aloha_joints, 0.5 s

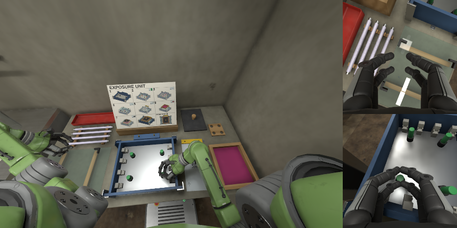R joints -14 -55 60 92 84 -118 45, 254 27 80, -17 67 -72, 97 25 1, 0, tips 18 -5 146, 18 7 147, -18 8 146, -18 -5 146. L joints 57 19 66 16 86 -152 35, 413 542 170, 15 -40 -91, -93 -36 0, 25, tips 18 21 146, 18 -20 146, -18 -20 146, -18 20 146. Torso joints 748. Base. Camera 108 -5 770, 63 -5 -78, -8 -100 0
[0.986, 0.332, 1.151, 0.275, 1.495, -2.649, 0.608, 0.20, 0.018, 0.021, 0.146, 0.018, -0.020, 0.146, -0.018, -0.020, 0.146, -0.018, 0.020, 0.146, -0.250, -0.952, 1.053, 1.613, 1.467, -2.058, 0.782, 0.00, 0.018, -0.005, 0.146, 0.018, 0.007, 0.147, -0.018, 0.008, 0.146, -0.018, -0.005, 0.146, 0.748, 0.000, 0.000, 0.000]

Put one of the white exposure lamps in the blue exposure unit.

[0.986, 0.331, 1.159, 0.271, 1.498, -2.652, 0.612, 0.20, 0.018, 0.021, 0.146, 0.018, -0.021, 0.146, -0.018, -0.021, 0.146, -0.018, 0.021, 0.146, -0.239, -0.965, 1.093, 1.709, 1.572, -2.209, 0.953, 0.24, 0.018, -0.023, 0.146, 0.018, 0.023, 0.146, -0.018, 0.022, 0.147, -0.018, -0.022, 0.146, 0.747, 0.000, 0.000, 0.000]
